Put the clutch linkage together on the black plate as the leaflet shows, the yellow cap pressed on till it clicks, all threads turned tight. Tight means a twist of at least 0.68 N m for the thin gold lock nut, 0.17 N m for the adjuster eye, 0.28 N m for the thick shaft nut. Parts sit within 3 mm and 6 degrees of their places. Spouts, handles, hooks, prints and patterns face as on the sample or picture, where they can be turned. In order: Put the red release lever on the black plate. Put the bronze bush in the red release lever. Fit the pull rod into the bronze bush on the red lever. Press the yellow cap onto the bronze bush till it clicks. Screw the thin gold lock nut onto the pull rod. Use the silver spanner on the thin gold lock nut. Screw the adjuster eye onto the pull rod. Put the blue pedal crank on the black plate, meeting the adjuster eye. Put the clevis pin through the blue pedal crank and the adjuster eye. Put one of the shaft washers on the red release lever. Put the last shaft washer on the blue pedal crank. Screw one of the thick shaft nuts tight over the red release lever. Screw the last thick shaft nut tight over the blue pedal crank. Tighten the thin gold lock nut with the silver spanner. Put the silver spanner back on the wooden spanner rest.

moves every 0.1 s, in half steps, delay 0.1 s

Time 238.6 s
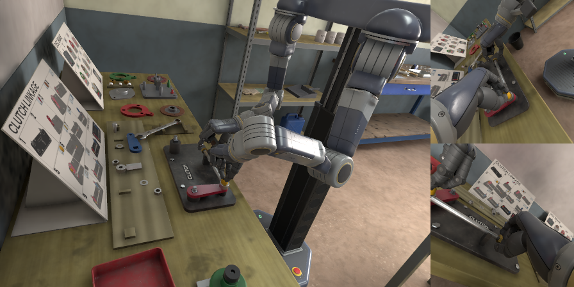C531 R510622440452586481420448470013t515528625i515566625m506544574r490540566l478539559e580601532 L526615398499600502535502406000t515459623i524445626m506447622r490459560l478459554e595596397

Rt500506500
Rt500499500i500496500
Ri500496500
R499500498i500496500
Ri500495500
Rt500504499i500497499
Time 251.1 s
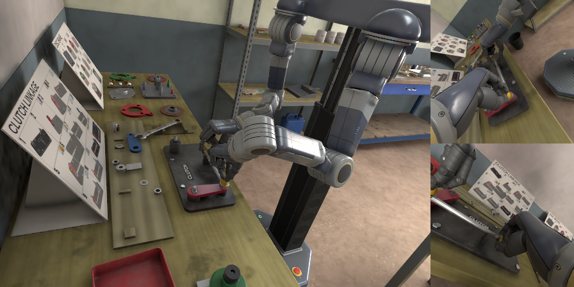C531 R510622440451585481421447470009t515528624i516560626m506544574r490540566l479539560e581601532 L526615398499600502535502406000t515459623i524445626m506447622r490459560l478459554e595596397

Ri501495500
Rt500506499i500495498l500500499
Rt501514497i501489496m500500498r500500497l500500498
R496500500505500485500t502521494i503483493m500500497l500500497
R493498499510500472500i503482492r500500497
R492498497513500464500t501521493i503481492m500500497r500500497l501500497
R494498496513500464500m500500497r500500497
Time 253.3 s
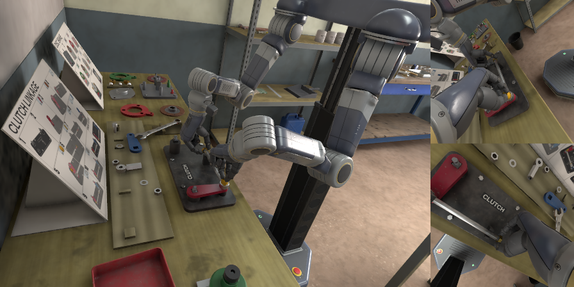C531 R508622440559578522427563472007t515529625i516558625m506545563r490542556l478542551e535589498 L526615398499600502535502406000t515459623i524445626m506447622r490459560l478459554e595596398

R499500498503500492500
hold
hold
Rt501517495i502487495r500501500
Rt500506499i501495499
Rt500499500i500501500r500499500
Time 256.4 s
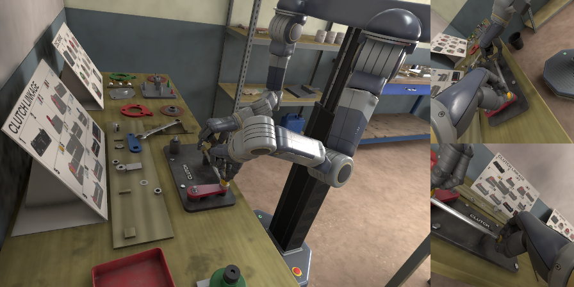C531 R510621440454587482419450470013t515527625i515567626m507543574r490540566l478540559e580601532 L526615398498600502535502406000t515459623i524445626m506447622r490459560l478459554e595596397

hold
hold
hold
R498500501503500497500t500506500i500494500
R498500501504500494500
hold
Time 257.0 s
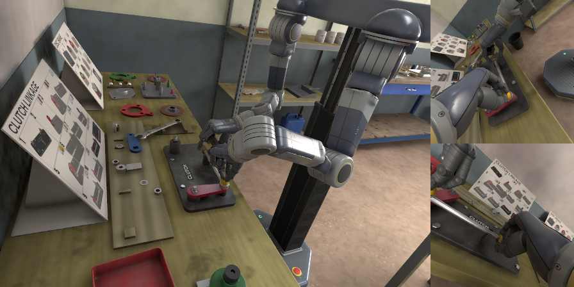C531 R509622440453586482419449470012t515528625i515566626m507543574r490540566l478540559e581601532 L526615398499600502535502406000t515459623i524445626m506447622r490459560l478459554e595596397

R500500500499500498500t500500499i501494500
Ri501494500
R497500499t500507498i501495498
Rt501516496i502490496m500500498r500500498l501500498
R500500500501500497500t502524493i503484493m500500497r500500497
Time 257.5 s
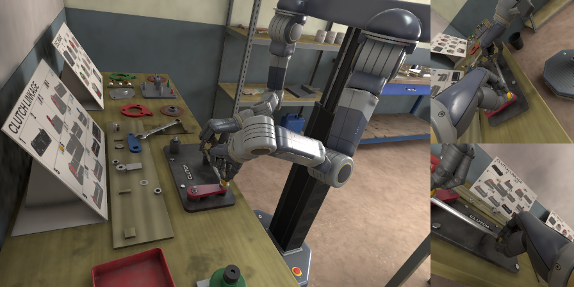C531 R509622440455587482418451470007t515529624i516559626m507543574r490540566l478540559e580601531 L526615398499600502535502406000t515459623i524445626m506447622r490459560l478459554e595596397

R496498500505500487500t502524492i503482492l501500497
R493498499511500474500t502522493m500500497r500500497
R492498497512500467500m500500497r500500497l500500498
R492498497513500464500i503482493m500500497l500500498
R493498499513500464500i503483494m500500497r500500497l500501498
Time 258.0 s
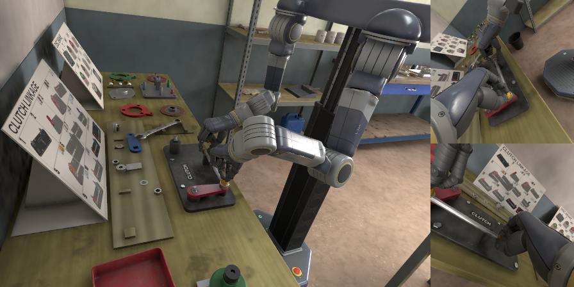C531 R509622440473596489410471467006t515530625i516558624m507544569r490540561l479540556e571602525 L526615398498600502535502406000t515459623i524445626m506447622r490459560l478459554e595596397

R493498499513500464500
R494498496513500464500m500500497r500500497l500501498
R494500496513500464500
R493500499513498464500m500500497r499501498l500501498
R495500498513498464500
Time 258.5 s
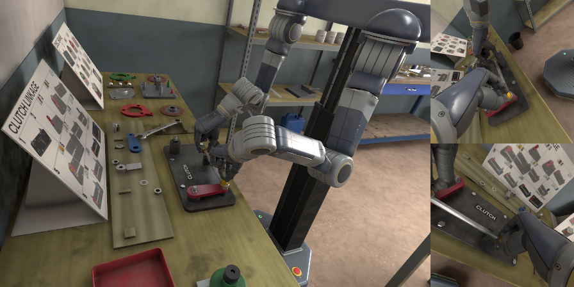C531 R508622440505600502406505465006t515530625i516558625m507544566r491540558l479541553e555600514 L526615398499600502535502406000t515459623i524445626m506447622r490459560l478459554e595596397

R495500498513500464500e441480468
R492502497512500465500t502523492m500501498r500501499l500500499
R492502497512500465500
R495502498513500464500
R495502498513500464500r500502499
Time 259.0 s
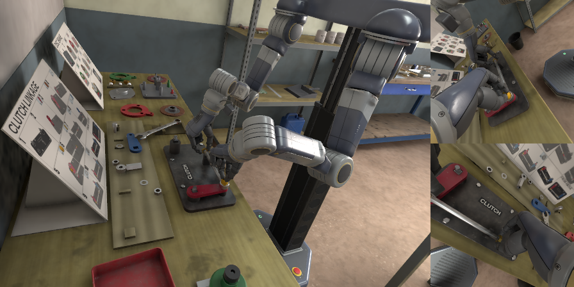C531 R508622440534593512413536467007t516530625i516558625m507545563r490542557l478542551e544596507 L526615398499600502535502406000t515459623i524445626m506447622r490459560l478459554e595596397

R495502498512500465500
R495504498512500467500
R495504498513500469500
R497500499507500480500
R499498498501500493500
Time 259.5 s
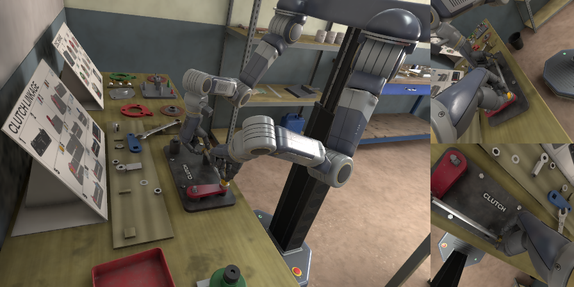C531 R508622440563574524431567474007t516530625i516558625m507545563r490543556l478541551e534588498 L526615398499600502535502406000t515459623i524445626m506447622r490459560l478459554e595596398

R500500500
hold
Rt502518495i502487496
Rt501506499i501496499
Rt500499500i500501500
Rt500498500i500502500
Rt500497500i500503500
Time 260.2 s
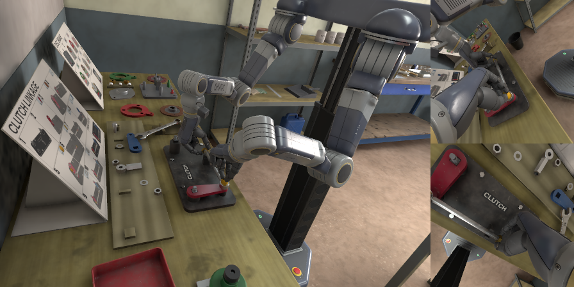C531 R508622440563574523431568474009t516529625i516560625m507545563r490543556l478541551e534588498 L526615398499600502535502406000t515459623i524445626m506447622r490459560l478459554e595596398

Rt500496500i500504500
Rt500497499i499505500m500499505r500498504l500499501
Rt500499499m500499504r500499503l501498505
Rt499501499m500500506r500498507l500499504
Rm500500503r500499504l500499503
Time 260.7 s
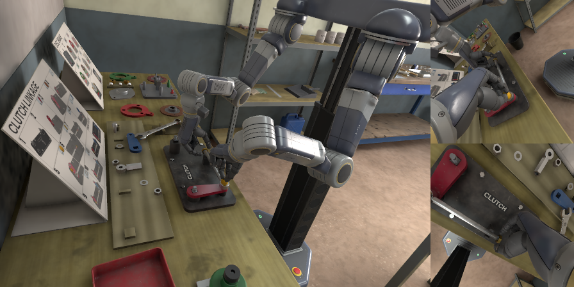C531 R508622440564573523431568474015t516525625i515566625m507544566r490542559l478540554e534588498 L526615398499600502535502406000t515459623i524445626m506447622r490459560l478459554e595596398

Rt500501500l500500502
Rt500501500m499500502r500500502
Rr500500502l501500502
R500498500496500512500m500500502r500500502
R503496501491500525500m500500502r500500502l500500502
R508496503485500538500m500500502l500500502
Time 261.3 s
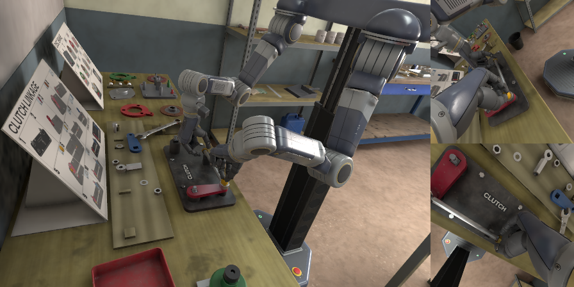C531 R508622440559578522427563472014t515526624i515567625m506544570r490541564l479540557e536590500 L526615398499600502535502406000t515459623i524445626m506447622r490459560l478459554e595596398

R509496505483500548500m500500502
R510496504482500551500m500500502r500499501
R510496503482500551500m500500502
R510498503480500551500m500500502
R510500503480500551500
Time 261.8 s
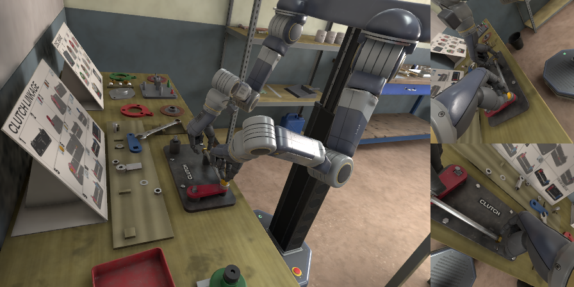C531 R508622440518598506408519465014t515526624i515567625m506543573r490540566l478539559e553600513 L526615398499600502535502406000t515459623i524445626m506447622r490459560l478459554e595596398

R510502504483502553500
R509502505483502553500
R508502503481500553500t500501500
R508504503480500551500
R508504503485500543500
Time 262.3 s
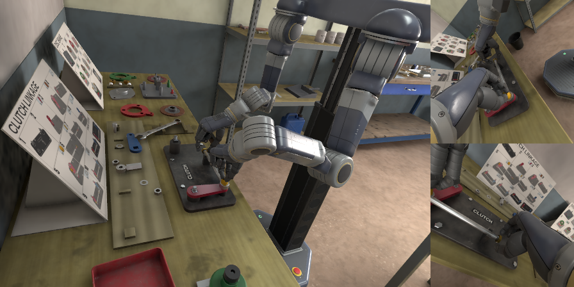C531 R509621440469594488411467467014t515526624i515567625m507543574r490540566l478539559e576602528 L526615398499600502535502406000t515459623i524445626m506447622r490459560l478459554e595596397

R507506501489500531500
R502504499494500518500
hold
hold
hold
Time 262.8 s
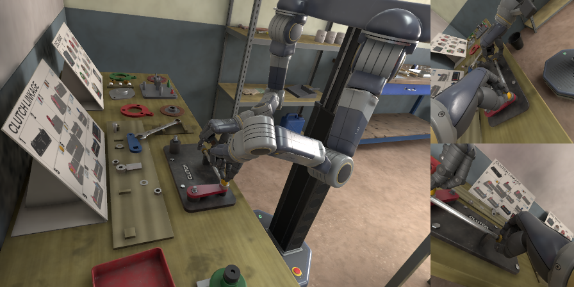C531 R509622440452586481420448470013t515527624i515567625m507543574r490540566l478539559e581601532 L526615398499600502535502406000t515459623i524445626m506447622r490459560l478459554e595596397

R501502502499500507500t500505500i500495500
R501502502496500512500
R500502500497500508500t500505500i500495500
Rt500499500i501494500
Ri501495500
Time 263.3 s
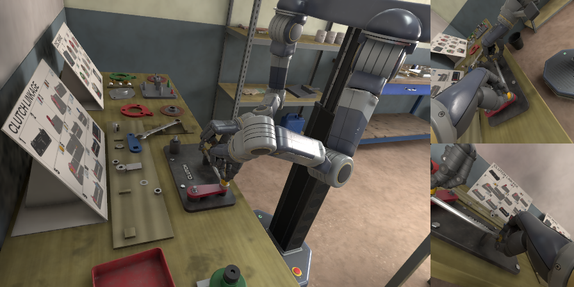C531 R510622440447582480423443471008t515530625i515562626m507543574r490540566l478539559e583601533 L526615398498600502535502406000t515459623i524445626m506447622r490459560l478459554e595596397

R498500501
Rt501511498i501494498m500500499r500500499
Rt502519495i502487495m500500497r500500497l501500498
R497500499505500487500t502524492i503482492
R493498499510500472500m500500497r500500497l501500497
R492496497512500467500i503480492m500500497r500500497
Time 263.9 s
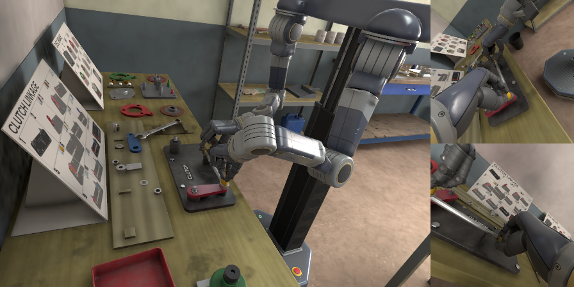C531 R509622441453586482419449470006t515531624i516559625m507544572r490540564l479540558e580601531 L526615398498600502535502406000t515459623i524445626m506447622r490459560l478459554e595596397

R492496497512500467500m500500497r500500497l500500498
R494498496512500467500i503482493m500500497r500500497l500500498
R495498498512500465500
R495498498512500465500m500500497r500500497l500501498
R494500496512498467500
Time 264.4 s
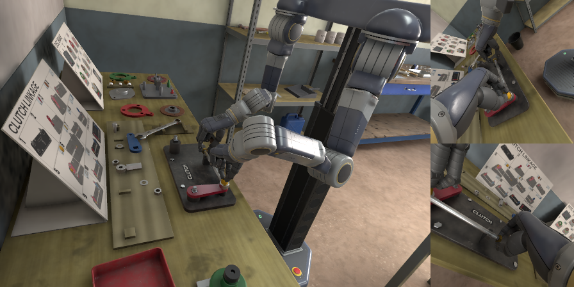C531 R509622440482598492408481466006t515530625i516558625m507544568r490540560l479540554e566602522 L526615398499600502535502406000t515459623i524445626m506447622r490459560l478459554e595596397

R494500496514498466500m500500497r500501498l500501498
R495500498513500464500
R495500498512500465500m500501497r500501499l500501498
R495500498512500465500
R494500496512500465500r499501499
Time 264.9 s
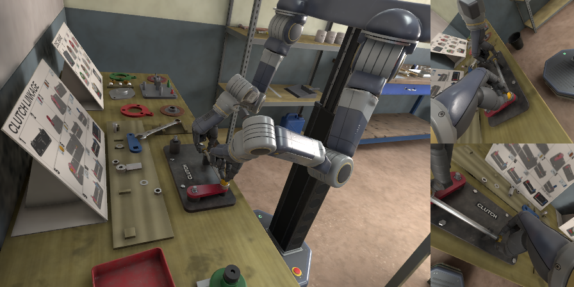C531 R508622440514599504407514465007t515530625i516558625m507544564r491541557l478541552e551599512 L526615398499600502535502406000t515459623i524445626m506447622r490459560l478459554e595596397

R494502496512500467500
R495502498514500466500
R495502498513500464500r500502499e451472470
R495502498512500465500
R495502498512500467500
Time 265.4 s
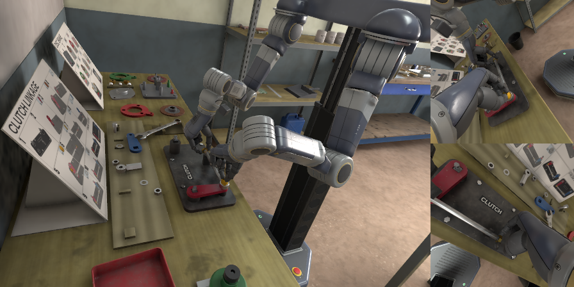C531 R508622440541590515416544468007t515530625i516558625m507545563r490542556l478542551e541594505 L526615398499600502535502406000t515459623i524445626m506447622r490459560l478459554e595596398

R495504498512500467500
R495502498511500469500
R497500499507500480500
hold
hold
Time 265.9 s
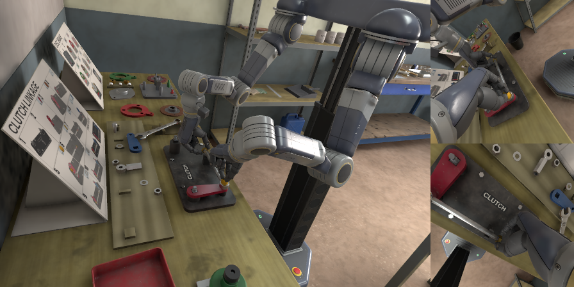C531 R508622440564573524432568474007t515530625i516558625m507545563r490543556l478542551e533587498 L526615398499600502535502406000t515459623i524445626m506447622r490459560l478459554e595596398

Rt501518495i502487496
Rt501506499i501496499
Rt500499500i500501500
Rt500498500i500502500
Rt500497500i500503500
Rt500496499i500503499
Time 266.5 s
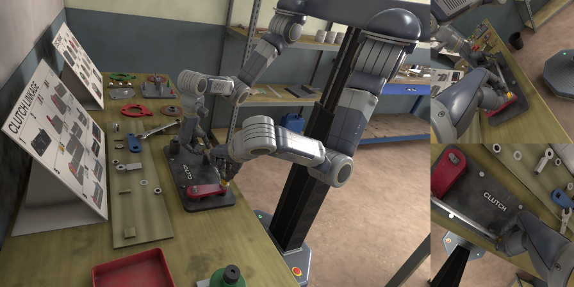C531 R508622440564573524431568474010t515527625i516561625m507545563r490543556l478542551e533587498 L526615398499600502535502406000t515459623i524445626m506447622r490459560l478459554e595596398

Ri499505500m500499505r500498504l501498502
Rt500500499m500499504r500499503l501498506
Rt500502500m500499508r500498507l500499504
Ri500501500m499500505r500500504l500499503
R500500500499500503500r500500504l500500502
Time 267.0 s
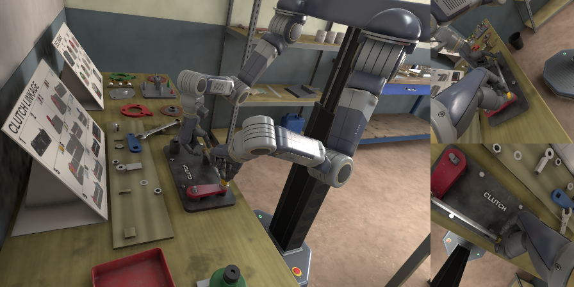C531 R508622440564573524432568474014t515526624i515566625m507543569r490541561l478540556e533587498 L526615398499600502535502406000t515459623i524445626m506447622r490459560l478459554e595596398

R500500500496500512500m500500502r500500502
R503498501491500525500m500500502r500500502l500500502
R508496503485500538500m500500502r500500502
R508496503482500546500m500500502r500500502l500500502
R510496503482500551500m500500502r500499501
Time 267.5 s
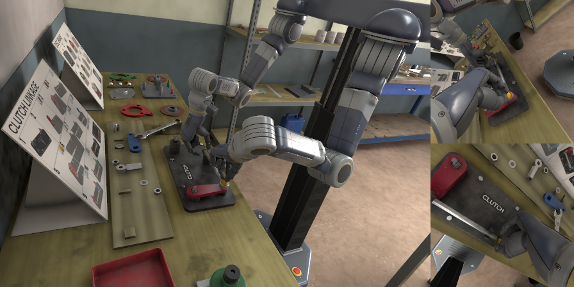C531 R508622440546587517418548469014t515526625i515566625m506543572r490541565l478539558e541594505 L526615398499600502535502406000t515459623i524445626m506447622r490459560l478459554e595596398

R510496504482500551500r500499501l501500501
R510498504480500551500
R510500503481500553500
R510502503483500553500
R509502505482502551500
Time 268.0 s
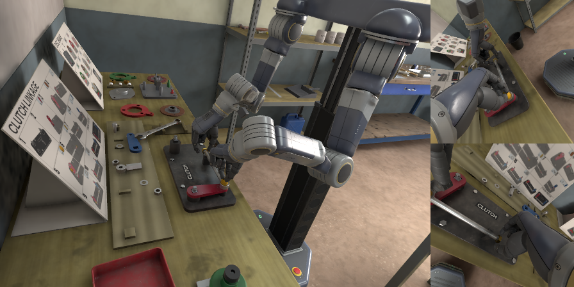C531 R509621440498600499406498465014t515526625i515566625m506543574r490540566l479539559e561602520 L526615398499600502535502406000t515459623i524445626m506447622r490459560l478459554e595596398

R509502505481502553500t500501500
R508504503481500553500
R509504501485500543500
R507506501489500531500
R503504501494500518500
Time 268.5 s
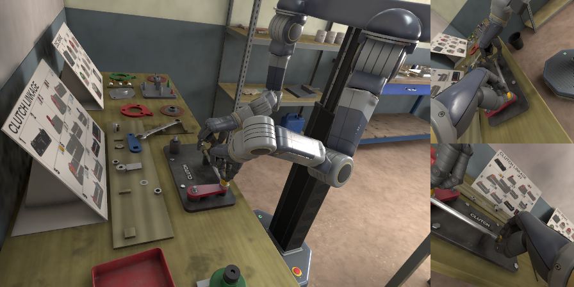C531 R509621440458590484416455469013t515527625i515566625m506543574r490540566l479539559e579602530 L526615398498600502535502406000t515459623i524445626m506447622r490459560l478459554e595596397

hold
hold
R499502498499500503500t500505500i500496500
R502502499498500505500i500495500
Rt500505500
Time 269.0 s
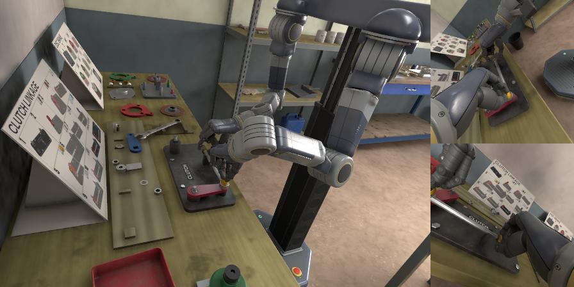C531 R510622440451585481420447471011t515529625i515565625m506543574r490540566l479539559e583601532 L526615398499600502535502406000t515459623i524445626m506447622r490459560l478459554e595596398

Rt500499500i500495500
Ri501495500
Rt500503499i500499499
Rt501512497i501493497m500500499r500500499l500500499
R498500501501500497500t502520494i502487495m500500497r500500497l500500497
R496498500505500485500t502523492i503482493
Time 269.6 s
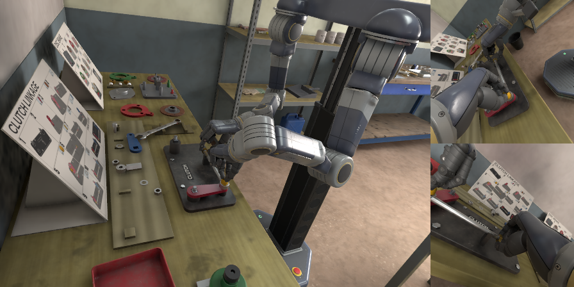C531 R510622440450584481421446471006t515531624i516561625m506543574r490540566l479539559e583601532 L526615398499600502535502406000t515459623i524445626m506447622r490459560l478459554e595596398

R493496499510500472500t502521493m500500497r500500497
R492496497514500466500i503482493m500500497r500500497l501501498
R492498497513500464500m500500497l501501498
R492498497513498462500m500500497r500500497l501501498
R492498497513498462500i503484494m500500497r500500497l500500498
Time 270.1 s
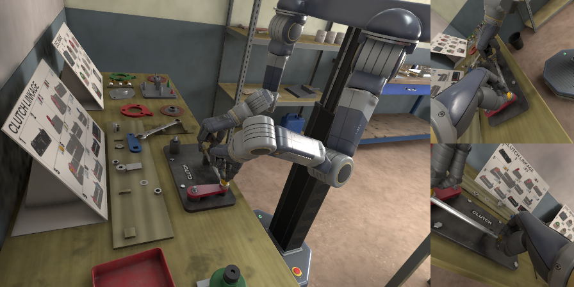C531 R509622440478597491409477466006t515531625i516559624m507544569r490540561l479540555e570602525 L526615398499600502535502406000t515459623i524445626m506447622r490459560l478459554e595596398

R494500496515500462500
R494500496515500462500m500500497r500501497l500500498
R494500496513500464500
R494500496513500464500m500500497l500501498
R494500496513500462500
